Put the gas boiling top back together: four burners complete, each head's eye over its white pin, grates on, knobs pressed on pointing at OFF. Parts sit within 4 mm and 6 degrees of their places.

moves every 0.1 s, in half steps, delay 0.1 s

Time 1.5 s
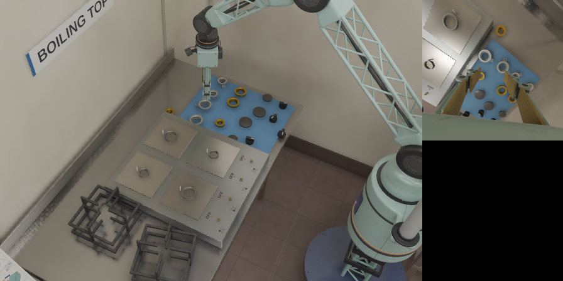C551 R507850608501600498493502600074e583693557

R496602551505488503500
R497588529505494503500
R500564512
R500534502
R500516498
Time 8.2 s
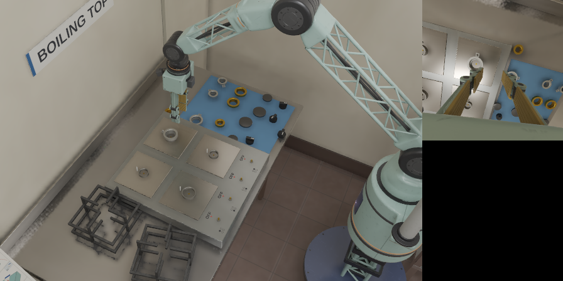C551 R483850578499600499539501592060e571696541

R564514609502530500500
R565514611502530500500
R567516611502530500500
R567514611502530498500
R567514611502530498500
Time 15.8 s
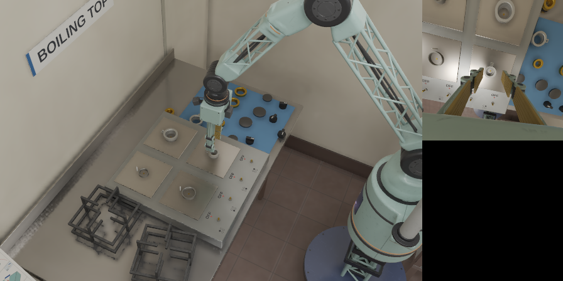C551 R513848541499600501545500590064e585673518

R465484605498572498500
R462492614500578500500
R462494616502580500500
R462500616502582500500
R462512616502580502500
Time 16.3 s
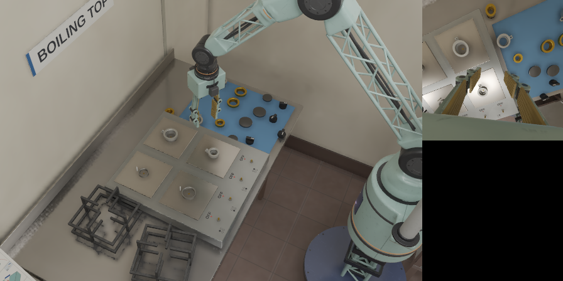C551 R504845569501600498591500542074e582680534

R465532611504576501500
R468554601504568501500
R472580579504554501500
R482594552505534503500
R492588526505518503500
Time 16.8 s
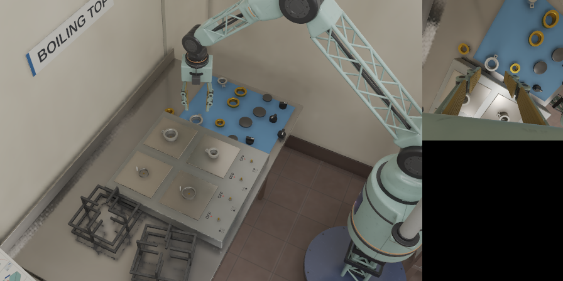C551 R497860591501600498599499490074e573697549

R497568509
R500542502
R500518500
R502506500
hold
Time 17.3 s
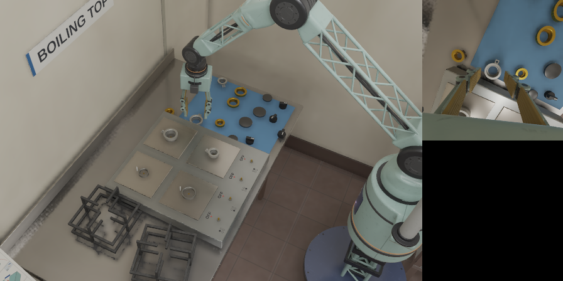C551 R497870592500600500599500487074e570702551

hold
hold
R500518500
R500536498
R502548498
R502544500500500500474
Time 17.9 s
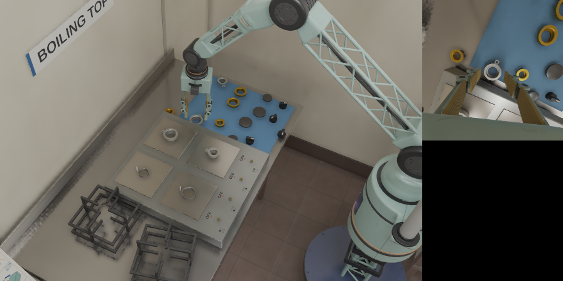C551 R497875592500600500599500487074e568706552

R500526500
hold
hold
hold
hold
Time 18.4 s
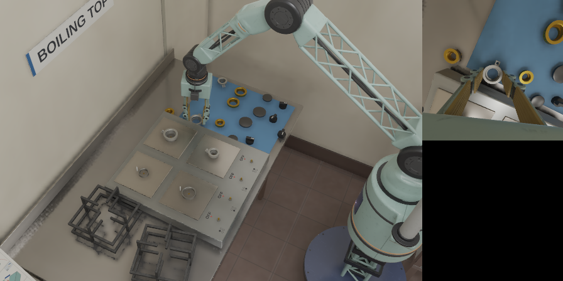C551 R497879592500600500599500487057e567708552

R500496500
R500482500
R500460500
R499428496500498500500
R500402488500494500500
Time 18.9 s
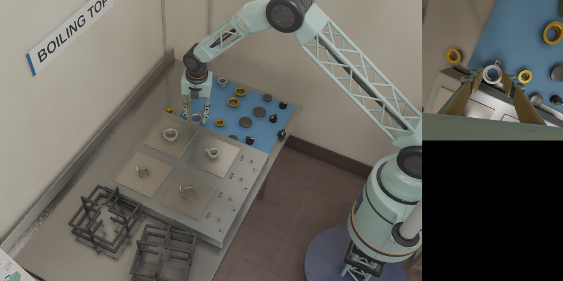C551 R497874592500600500599500487057e570703551

R500388464500486498500
R498392436500474498500
R494416404500462498500
R493440384500452498500
R493466369499446496500
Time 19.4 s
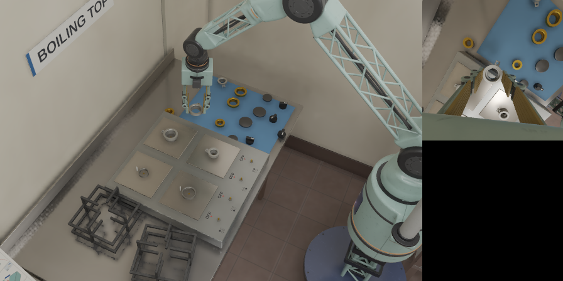C551 R496849577499600501600501508057e578685535

R492478365497444496500
R492488364498444498500
R494490363496444499500
R493490361496444499500
R493492361496444499500
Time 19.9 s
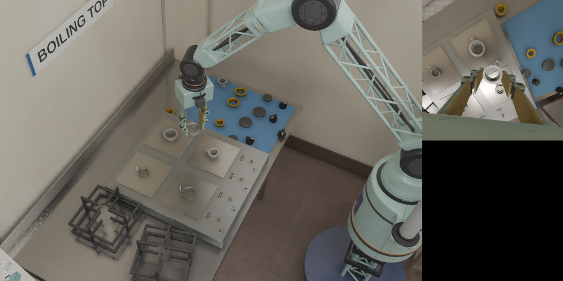C551 R494844543499600502584500555057e578678515

R494492363498444498500
R494490363498442498500
R494490363496444499500
R494494365496444499500
R494504375496450499500
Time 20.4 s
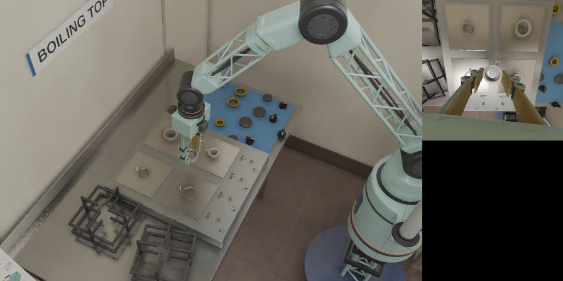C551 R493841508500600502547499588057e578675495

R495518393496456499500
R496546428496470499500
R497568460496484501500
R498570486496494501500
R500552498
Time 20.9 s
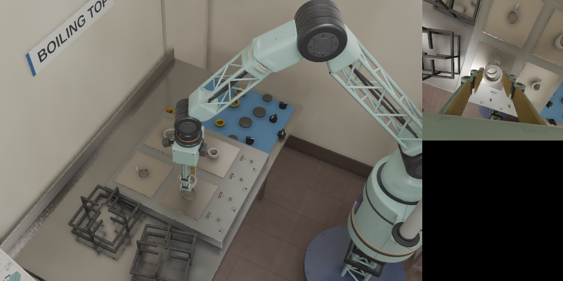C551 R492851488501600501521499598057e571681487

R500528502
R500512500
hold
hold
hold
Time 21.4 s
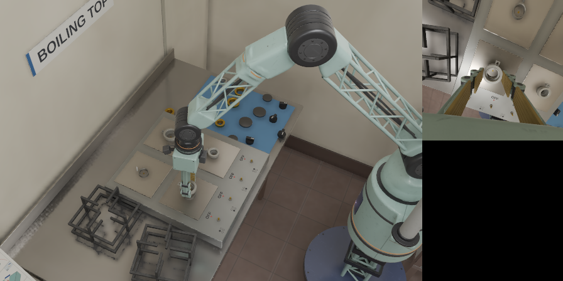C551 R492856488500600500521500598057e569683487

R502514500
R502524500
R500530500
R500524502
R500522502
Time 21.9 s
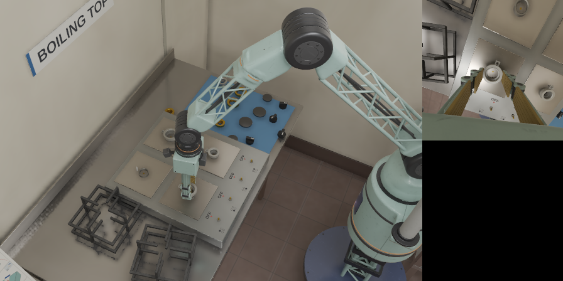C551 R492861488500600500521500598057e567686487

R500520500
R500512500
R500506500
hold
hold
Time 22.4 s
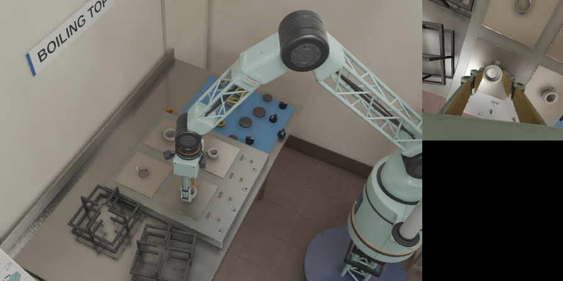C551 R492864488500600500521500598057e565687487

R500500500
hold
hold
hold
R500500500500500500515
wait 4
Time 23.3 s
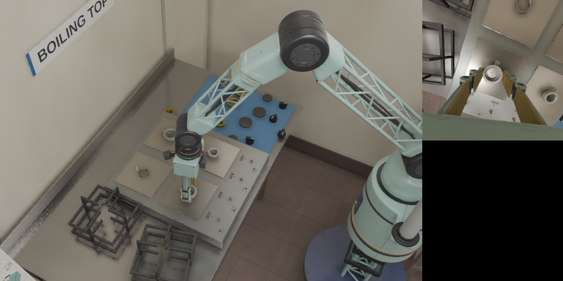C551 R492864488500600500521500598072e565687487

hold
R500494500
R500480500
R500458502500498500500
R503430508500496500500
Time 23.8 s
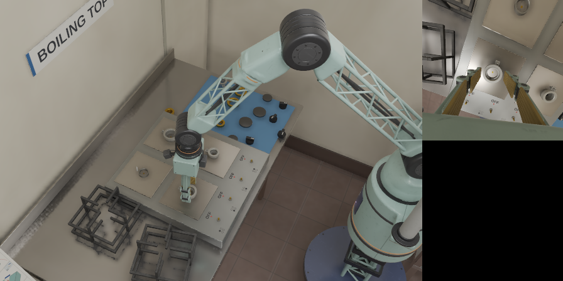C551 R492860488500600500520500598072e568684487

R506416525500492500488
R511422555500482500500
R518446584500472498500
R524474610500462498500
R526494623500458498500
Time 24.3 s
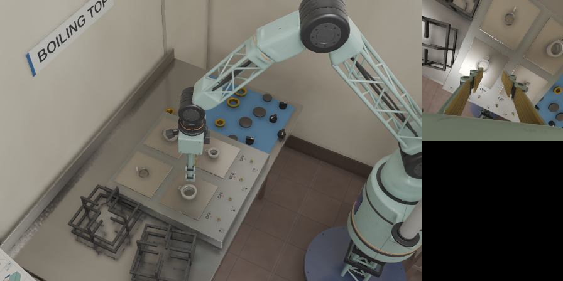C551 R496844504499600500501500600060e578675496

R526506632502456500500
R525508630502456500500
R527508627504456499500
R525510630504458499500
R525510630504458499500
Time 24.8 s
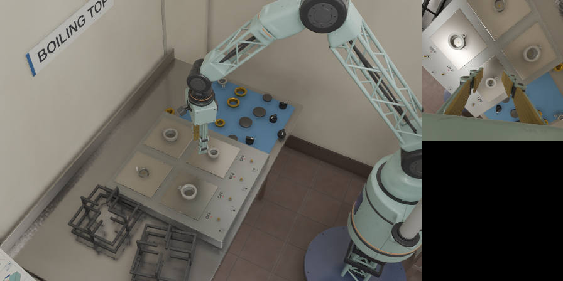C551 R502846537499600499463501593060e581675515

R525510630504456499500
R527510629504456499500
R527510627504458499500
R527510629504458499500
R525510628504456499500
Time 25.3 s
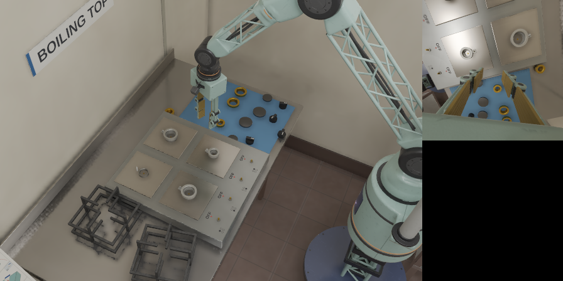C551 R509848570500600498430501572060e584679535

R527508627504456499500
R525510630504456501500
R527510629504458501500
R527510629504458501500
R525510628504458499500
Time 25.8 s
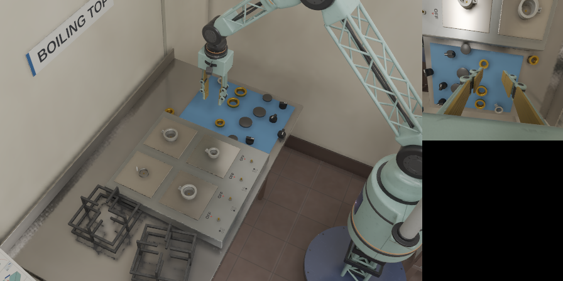C551 R516850603500600498408500540060e588686554

R525510628504456499500
R525510628504456501500
R525510628504456501500
R527510629504456501500
R525516626504458499500
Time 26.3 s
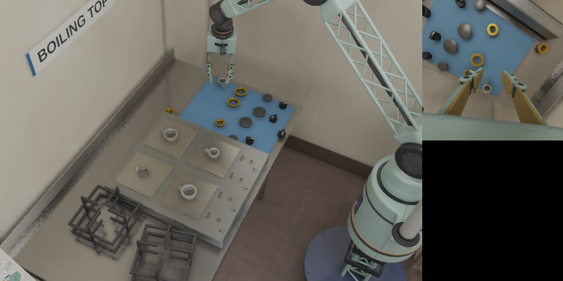C551 R523852635500600498400500501060e592696573

R523526614504464501500
R517542590504470501500
R511564555506482501500
R502574526506492501500
R499564506
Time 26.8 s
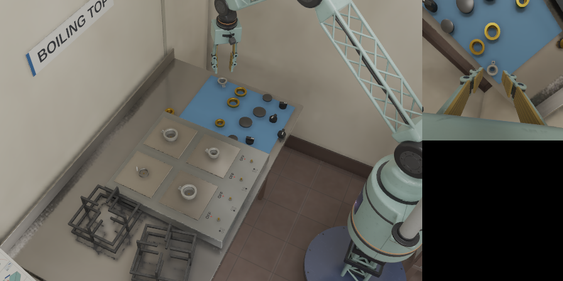C551 R527864655500600498402500479060e592710586

R498542500
R500522498
R498508498502500500500
hold
hold
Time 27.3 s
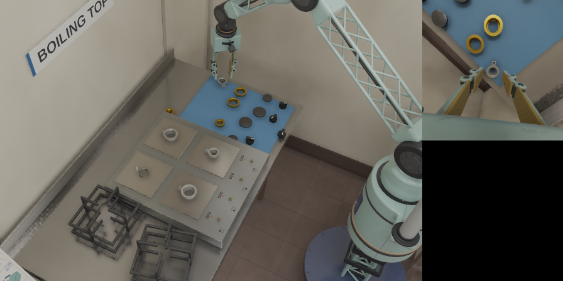C551 R527870655500600500402500479060e591712587

hold
R500518500
R500536498500502500500
R500548500
R498542500500502500474
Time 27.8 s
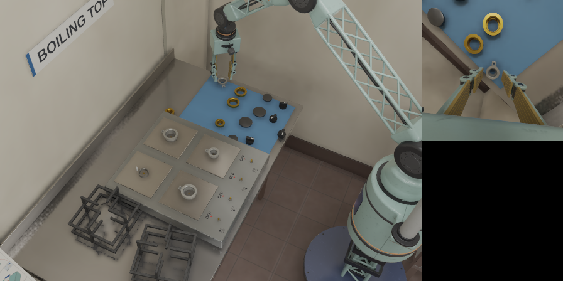C551 R527876655500600500402500479060e589716589

R500526500
hold
hold
hold
hold
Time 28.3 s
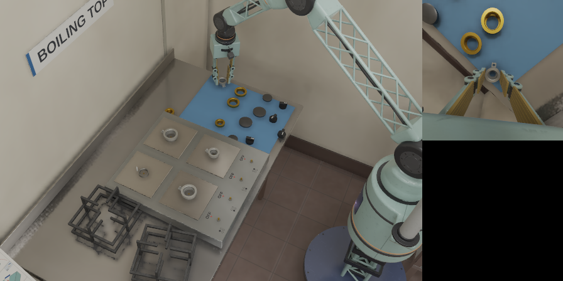C551 R527879655500600500402500480044e588718589

R500496500
R498482498
R495464493500502500500
R485444472500512500500
R473434448500524500500
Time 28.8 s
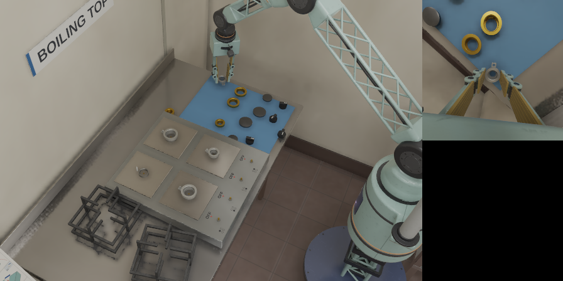C551 R526873653499600500401499483044e589713587

R456436420500536498500
R445446402500542498500
R439462390498548498500
R439468386498550500500
R439476386496550501500
